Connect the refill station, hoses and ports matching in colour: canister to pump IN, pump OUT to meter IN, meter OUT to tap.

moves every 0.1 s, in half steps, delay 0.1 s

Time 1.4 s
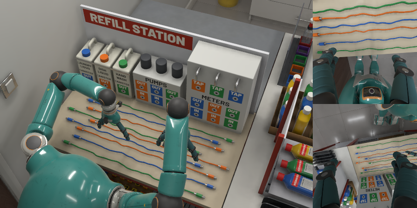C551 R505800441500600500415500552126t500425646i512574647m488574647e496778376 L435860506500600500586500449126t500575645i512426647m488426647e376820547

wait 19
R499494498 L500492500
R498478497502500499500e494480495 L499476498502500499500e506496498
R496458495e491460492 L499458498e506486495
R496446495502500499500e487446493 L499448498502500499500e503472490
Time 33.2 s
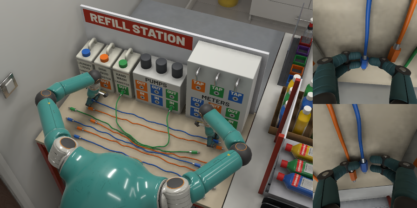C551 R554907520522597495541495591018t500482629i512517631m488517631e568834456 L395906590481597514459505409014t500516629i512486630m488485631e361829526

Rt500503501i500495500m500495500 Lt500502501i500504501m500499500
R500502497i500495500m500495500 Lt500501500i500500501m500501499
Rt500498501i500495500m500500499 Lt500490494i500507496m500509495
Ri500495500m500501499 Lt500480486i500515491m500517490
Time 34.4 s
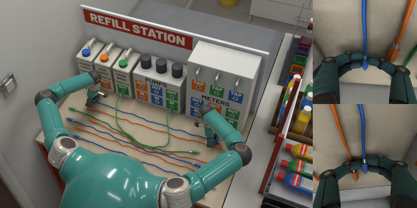C551 R554907520522597495541495591008t500486629i512509630m488514631e568834455 L395906590481597514458505409008t500514629i512490630m488487630e361829526

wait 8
Lt500474478i500522485m500525484
hold
hold
hold
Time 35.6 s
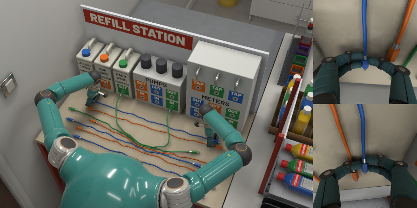C551 R554907520522597495541495591008t500486629i512509630m488514631e568834455 L395906590481597514458505409007t500514629i512490630m488488631e361829526

hold
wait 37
R499496498 L500496500
R496484498496502498500 L499486498500500503500
R481456505476504485500t500526478i500478484m500474483 L504466495494498515500
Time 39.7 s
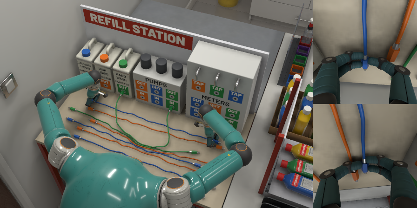C551 R554907519523597495541495591008t500486629i512509630m488514631e568834456 L395906590480597514458505409007t500514629i512491630m488488631e361829526

R464428505456506476500 L509444488489494529500
R455406487461502482500e441440568 L507418472491494532500
R461398462476498495500e488408517 L495400454496498528500
R480408437503496513500e544414456 L476398435507506512500
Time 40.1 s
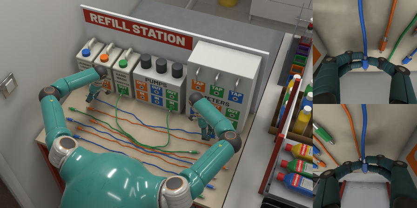C551 R547890518534590472543512590008t500486630i512509631m488513631e559821467 L395892585462592508461493408007t500514630i512491630m488488631e365822528

R492428423521492527500 L460410425515512496500
R494434416530488533500 L452414421517514487500
R486434405531486531500 L448418409516518488500
R475430398530482530500 L446416400511520491500
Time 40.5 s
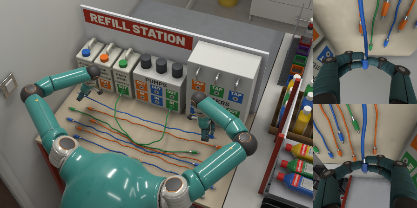C551 R544874502518598488535505594008t500486630i512509631m488513631e576810443 L387872569466591522453504412007t500514630i512491630m488488631e342808513

R455438418521480517500 L455426411500518497500
R436450453511482501500 L468438439488514504500
R418464505507482490500e474476555 L482446486476514508500
R406472542507482482500 L495446529466518508500
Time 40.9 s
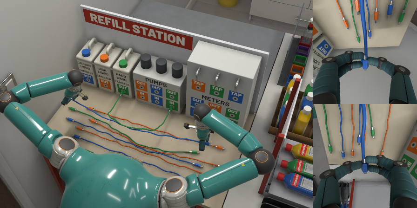C551 R533862488511599505521493597008t500486630i512509631m488513631e578804436 L378856553468591525442502418007t500514630i512491630m488488631e334800500

R402476563505480481500 L503454563463524511500
R402480570505478484500 L508466580467530513500e563514570
R410488574506472491500 L507490575475536514500
R420498574507466500500 L503514560485542517500
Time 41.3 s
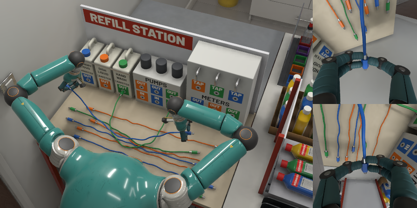C551 R512857502523597512504487599008t500486630i512509631m488513631e562802461 L378848566464593509428478434007t500514630i512491630m488488631e345803514

R433518571509460506500e460514543 L500548546492544519500
R445536570510454507500 L501574537496546518500
R451550568510448510500e487550523 L501590534499548518500
R453558566511446511500e492562519 L500592533502548519500
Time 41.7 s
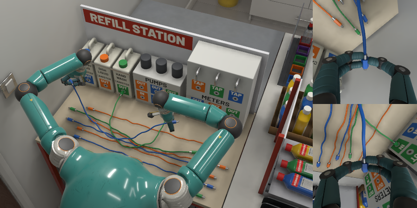C551 R498862518514596523474481595008t500486630i512509631m488513631e555808469 L378859576456588516415464462007t500514630i512491630m488488631e349808518

R454556568513448510500 L500582533499548518500
R453554566513448507500 L500570533495546519500
R451552568513448507500 L501562534493544520500
R451552568513448507500 L501558534493542520500
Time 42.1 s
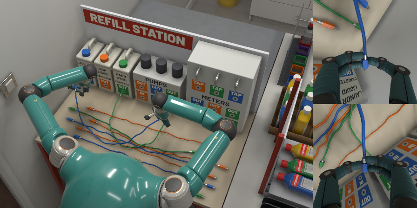C551 R487874533496594533442471576008t500486630i512509631m488513631e551820473 L378876584451582531413451493007t500514630i512491630m488488631e351815520

R457550568513452507500 L501556537495542519500
R463552566512456506500 L501554537495540519500e517520512
R474554568511464504500 L502550542495536519500
R485554567508472504500 L503542550497530515500
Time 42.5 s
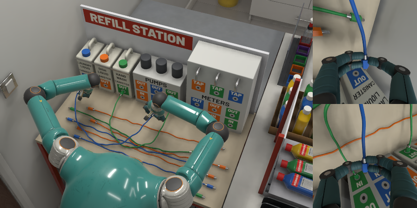C551 R477885547480591536421463549008t500486630i512509631m488513631e544829477 L379888592450576542424439521007t500514630i512491630m488488631e355820523

R496552561507482502500 L503534550496522511500
R502546552506488501500 L502524546498516507500
R502532536503492500500 L502514536499510506500
R501520522 L501508522500506503500
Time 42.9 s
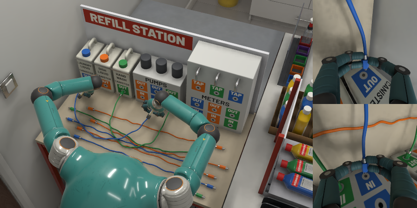C551 R476895560473589537416460537008t500486630i512509631m488513631e537836480 L379895603451573548433434533007t500514630i512491630m488488631e360824526

R501508512 L503504510
hold
L500500500
hold
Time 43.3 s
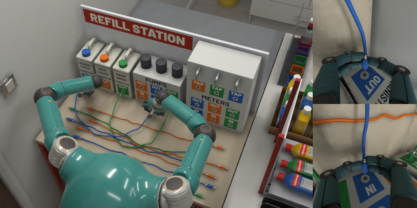C551 R476897562473589537416460536008t500486630i512509631m488513631e535837480 L379896605452573549434433535007t500514630i512491630m488488631e361825526

hold
R505500506 L505500506498500501500
R508502514500498500500 L508500514497500502500
R509502521 L514498522497500502500
R511500527 L515498526497500502500
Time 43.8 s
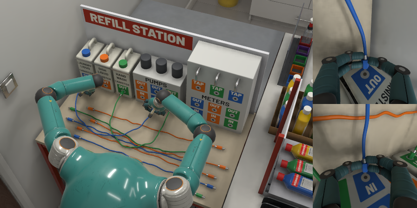C551 R477897564473589536416460536008t500486630i512509631m488513631e534837481 L381896607451573548435433536007t500514630i512491630m488488631e364826528

R511500527 L514500525
R511500524 L511500521
R509500518 L509500518
R507498515t500527477i500477482m500474483 L507500515
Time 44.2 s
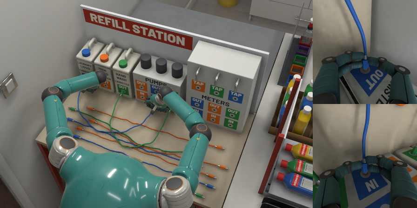C551 R479897569472589536416460536007t500486630i512509632m488513631e530837482 L383895612450573546435433537007t500514630i512491630m488488631e370828530

L507500512
R506500511
R503500508
hold
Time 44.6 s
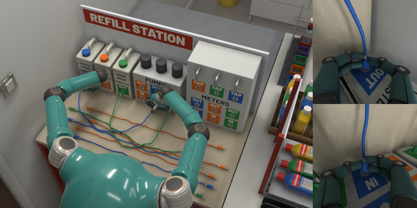C551 R479897569472589536416460536007t500486630i512509632m488513631e529837483 L383896613450573546435433536007t500514630i512491630m488488631e371828530

hold
R507500512 L506500511
R509500518 L508500517
R511500521 L510500520
R514500525 L513500523
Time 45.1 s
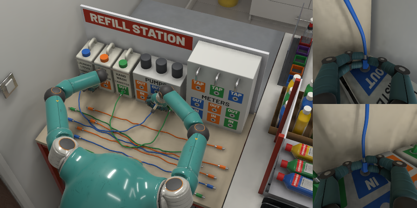C551 R479897570472589536416460536007t500486630i512509632m488513631e528837483 L383896613450573546436433537007t500514629i512491630m488488631e372829530

R513500527 L514500525
R516500528 L514500525
R519500528 L513500523
R519500528 L514500525
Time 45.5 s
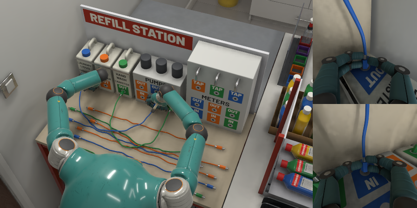C551 R480897570472589535416460535007t500486630i512509632m488513631e527837483 L384896614450573546436433536007t500513629i512490630m488488631e374830531

hold
R519500528
hold
hold
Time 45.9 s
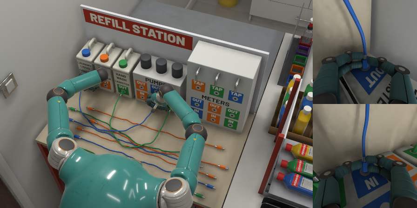C551 R480897570472589535416460535007t500486630i512509632m488513631e527838483 L384896615450573546435433536007t500513629i512490630m488488631e374830531

hold
R522500529
R523500530
hold
R524500532
R526502531
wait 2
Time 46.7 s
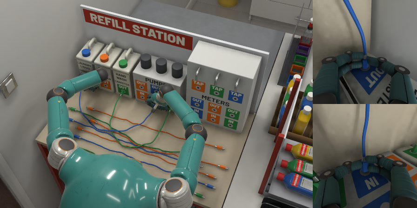C551 R480897570472589535416459535007t500486630i512509632m488513631e527838483 L384896615450573546435433536007t500513629i512490630m488488631e374830531

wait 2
R513504517498502501500
R521502521
R522500519494502502500
R521500514491502502500
R519502511490500503500
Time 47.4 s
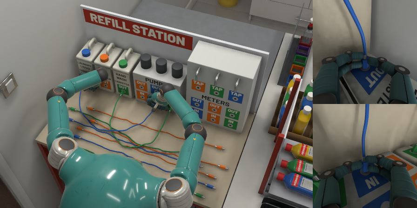C551 R480897570470590531416459537007t500486630i512509632m488513631e525837484 L384896615450573546435433536007t500513629i512490630m488488631e374830531

R516502508492500503500
hold
hold
Rt500527476i500475480m500472482
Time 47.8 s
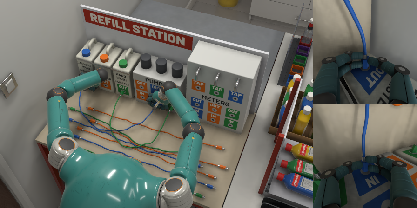C551 R480896570468590528417459537007t500487630i512509633m488513631e524837484 L384896615449573546435433536007t500513629i512490630m488488631e374830531

R514504515
R516504521
R519504525
R519504528
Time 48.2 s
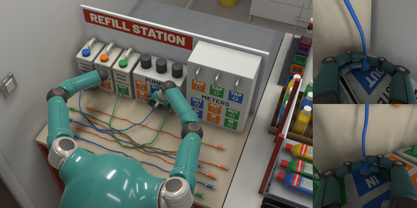C551 R480896570468591528417459537007t500487630i512509633m488513632e522837485 L384896615450573546435433536007t500513629i512490630m488488631e374830531

R519504525
R519504525
R521504527502504499500
R522502529
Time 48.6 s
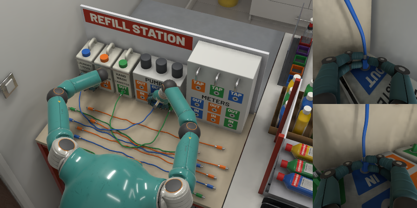C551 R480896571468591527417459538007t500487630i512509633m488513632e520837485 L384896615450573546435433536007t500513629i512490630m488488631e374830531

hold
hold
R518502514 L511500514
R514504502 L508500504
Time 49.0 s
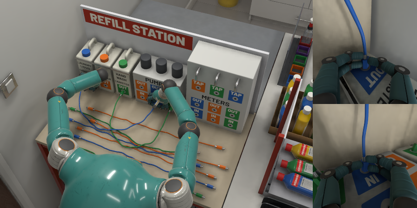C551 R480896571468591527417459539007t500487630i512509633m488513632e519836485 L384896615450573546435433536007t500513629i512490630m488488631e374830531

R514504499 L506500501
L506500501
hold
hold
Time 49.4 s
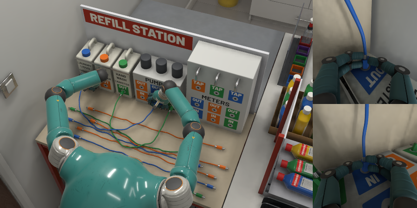C551 R480896571468590528417459538007t500487630i512509633m488513632e524837484 L384896614450573547435433536007t500514630i512490630m488488631e372829531

R512504499 L504500499
R510504497t500528477i500475481m500474483 L505500496t500473478i500523485m500525483
Rt500521485i500483486m500480487 Lt500480484i500515490m500517488
R512502499t500505494i500499494m500496495 Lt500495495i500500497m500502495
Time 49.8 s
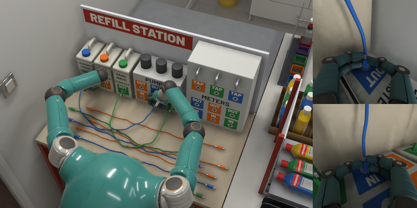C551 R481896571468590528417459538007t500488631i512510634m488514632e525837484 L384896614450573547435433536007t500514630i512491630m488488632e372829530

Rt500491500i500511497m500507498 L504500499t500508499i500488500m500490499
Rt500488499i500513497m500509498 Lt500511500i500487500m500488499
Rt500486500i500513499m500509499 Lt500512502i500487501m500488501
Rt500494500i500510500m500506500 Lt500506501i500494501m500495501
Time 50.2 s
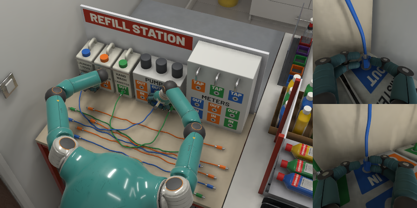C551 R482896570468591528417459539026t500478629i512521630m488521630e525837484 L385896614451573547435433537027t500523630i512479630m488478630e372829530

Rt500497500i500504500m500502500 Lt500501500i500499500m500499500
Ri500499500
R502500499m500499500 L500496497
R502496496 L504492495t500499500
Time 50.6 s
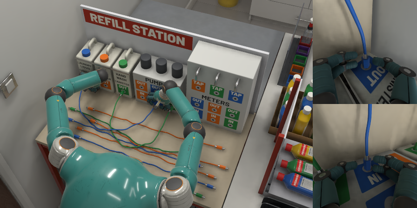C551 R482896570469591528417460539031t500476629i512524630m488523630e525837484 L385896614451573547436433537030t500524629i512477631m488477630e371829530

R503488488 L506484485
R503478480 L509476473
R500468470t500501500 L510468454
R499462456 L508464438
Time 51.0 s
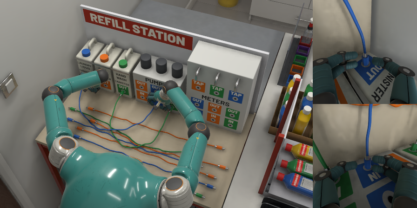C551 R482892566469591528417459539030t500475629i512523630m488523630e532835482 L387891608451573547436433537029t500524629i512477631m488477630e367825529

R499462440498504501500 L504464429500494497500
R503466428497510500500e567478472 L497468424502488493500
R514474419496518498500 L494474424504480489500
R525478411493524498500 L488480426506470485500
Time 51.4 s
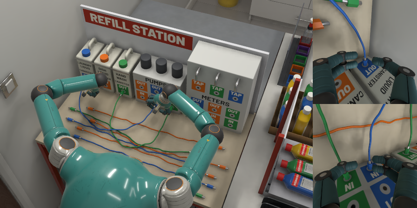C551 R484885551472591530420461546030t500476629i512523630m488523630e546831476 L386884592450574545430435530029t500524629i512477631m488477630e357819524

R534486406489532496500 L485486428505462481500
R540490404490538493500 L485488431509458478500e470480480
R546492402490542493500 L485490431509456478500
R547492401489542496500 L485490431509456478500
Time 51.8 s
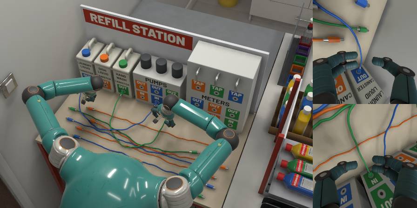C551 R493882531485594530434468568030t500476629i512523630m488523630e559828466 L383881576450580535416446503029t500524629i512477631m488477630e350815520

R547490404489542496500e544476456 L485490434509456478500
R547494406488542494500e538474458 L484492437510456477500
R554496419488542494500 L488496449510456477500
R563500434488544494500 L496500465509456478500
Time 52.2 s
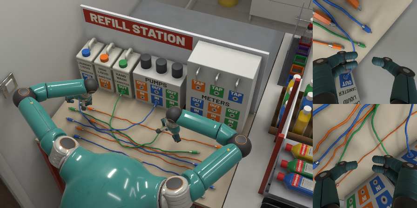C551 R502881513496596527454474585030t500476629i512523630m488523630e567824459 L380879563454585527412460475029t500524629i512477631m488477630e344813515

R574506456490544493500 L509506488507456477500
R584512478490544493500 L519512511509456476500
R592518495488544494500 L525516526510456477500
R598520506488544491500 L527518532509458478500
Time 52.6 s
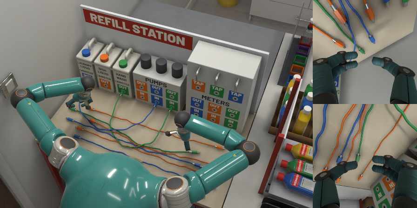C551 R522883504510598517488484598030t500476629i512523630m488523630e574822448 L384882563463591517422480441029t500524629i512477631m488477630e343813515

R599522510488544491500 L528520534509458478500
R599522510490544493500 L528520534511458479500
R596522510492542493500e509498483 L527520535511458479500
R589526508492538493500e504500492 L526522533510460480500
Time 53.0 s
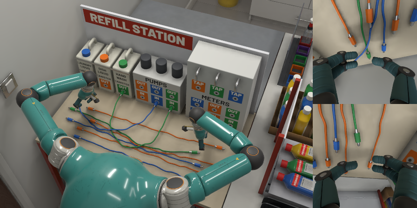C551 R543888506519598504520492598030t500476629i512523630m488523630e577823444 L390886570473595514443496418029t500524629i512477631m488477630e347817518

R573528507492532493500 L522526526508466481500
R555528506495524494500 L516528521507474487500
R534524504498514497500 L510526513504484492500
R516520501499506498500 L505522506502492496500e505504504
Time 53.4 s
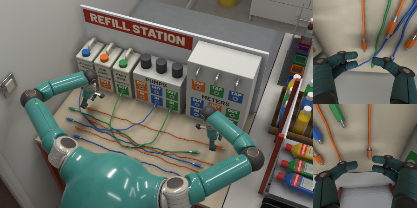C551 R556894507522597496537495593030t500476629i512523630m488523630e577825444 L394892575481597513461505408029t500524629i512477631m488477630e350821520

R504512499 L501514502
R500506500
L500502500
hold
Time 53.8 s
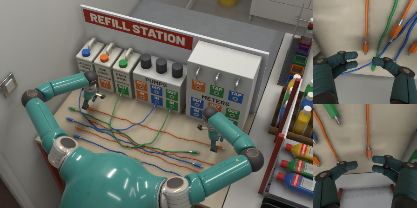C551 R556895507523597496538495592030t500476629i512523630m488523630e576825444 L394894575481597513462505408029t500524629i512477631m488477630e350821520

hold
R501510504t500501499m500499500 L502510499t500499500i500501500m500501500
R502522509500498500500t500506498i500495499m500495499 L504522499500498500500t500495498i500504499m500504499
R504536515500494500500t500502499i500499500m500499500 L507538502t500498499i500502499m500502499
R503542518500494500500t500507497i500494498m500494498 L507544502500498500500t500494497i500505498m500505498
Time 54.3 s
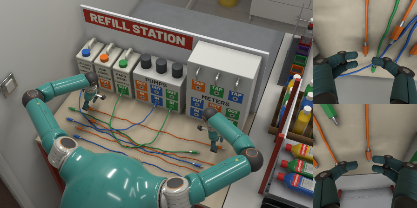C551 R557899508523597496537495593025t500479628i512521630m488521630e576828445 L395897575481597513463505407025t500521629i512479630m488479630e351823521

R501540512500496500500t500501500i500499500m500499500 L506542501500498500500t500501501i500499501m500500501
R502532506t500498502i500501501m500501501 L501532502i500499501m500499501
R501522502 L500522500t500503502
R500512500t500502501i500497501m500497501 L500512500t500497501i500504501m500504501
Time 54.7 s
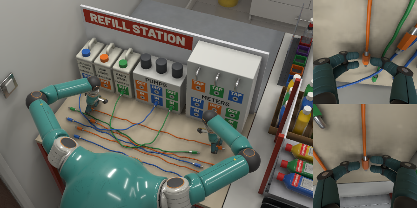C551 R557906510523597496535495594021t500481628i512519629m488519630e574831447 L396904576481597513464505407023t500520629i512480630m488480630e353827522

R500508500t500505500 L499508498t500495500i500505500
Rt500505500i500495500m500495500 Lt500495500i500505500m500505500
R500502500t500504500i500495500m500495500 L499502496t500496500i500505500m500505500
Ri500496500m500495500 Li500505500m500505500
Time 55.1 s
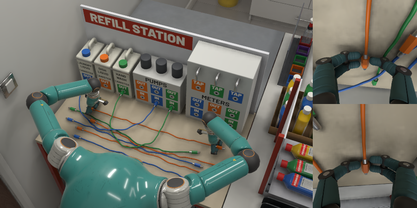C551 R557908510523597497535495594015t500484629i512516630m488516631e574832447 L396906575481597513464505407016t500517629i512484631m488484631e353827522

Rt500499500i500496501m500499500 Lt500497500i500505500m500505500
Rt500497500i500496501m500501500 Lt500502500i500505500m500500499
Ri500496501 Lt500497498i500503499m500504498
Ri500495500
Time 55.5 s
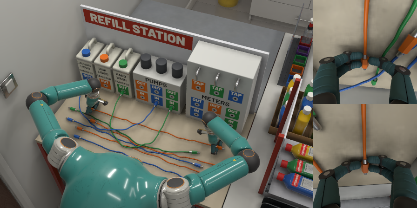C551 R557908510523597497535495594013t500482630i512512630m488515631e574832447 L396906575481597513464505407012t500517630i512488631m488487631e353827522

Ri500495500 Lt500495498
Rt500507497i500497498m500495497 Li500503499m500504499
Rt500518490i500490494m500487493 Lt500495498i500503498m500505498
Rt500525482i500483488m500480488 Lt500495497i500504498
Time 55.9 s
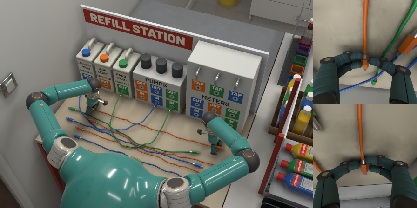C551 R557908510522597497535495594011t500483629i512509630m488513630e574832447 L396906575481597513464505407010t500516629i512489630m488487631e353827522

Rt500522485i500483489m500482490 Lt500494497m500506497
Rt500518489i500485491m500484491 L500502500
Rt500519487i500483490m500482490 Lt500493497i500505498m500507497
Rt500522484i500481488m500480488
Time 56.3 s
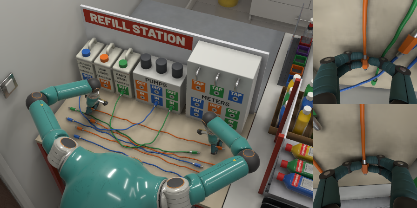C551 R557908510522597497535495594008t500486628i512509630m488513630e574832447 L395906575481597513464505407010t500515629i512489630m488488631e353827522

Rt500524482i500479486m500478486 Lt500492496i500506497
Rt500525481i500478485m500477485
Rt500525480 L500500500t500491496i500507497m500508496
R500496500 L499494498
R499488498 L499482496t500491495i500508496m500509495
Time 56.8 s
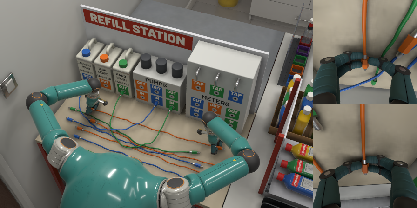C551 R557908510522597497535495594007t500486628i512509630m488513631e574832447 L395906575481597513464505407009t500514629i512489630m488488631e352827522

R494468495498500497500t500525481i500478485m500477485 L498460491500498503500t500490494i500509495m500510495
R487448490492500496500t500522483i500480487m500479487 L498436481498498504500
R477432480489502496500t500520486i500482489m500481489e497462510 L494416466496500508500
R473422465490500497500e505454496 L492408453494502512500t500488493i500510495m500511494
